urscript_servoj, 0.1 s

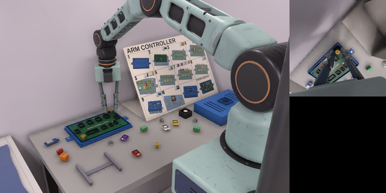R joints 7 71 10 53 -11 57 31, 690 -33 44, 0 0 -100, -49 -87 0, 27. Torso joints 409. Base. Camera -210 448 598, 72 -52 -45, -59 -81 -1
servoj([0.1249, 1.2384, 0.1664, 0.9287, -0.1869, 0.9882, 0.5424])
rq_move(206)
set_torso([0.409])
set_base([0.000, 0.000, 0.0000])

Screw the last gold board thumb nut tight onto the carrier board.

servoj([0.1596, 1.2462, 0.2469, 0.9266, -0.2791, 0.9979, 0.1199])
rq_move(205)
set_base([0.000, 0.000, -0.0001])
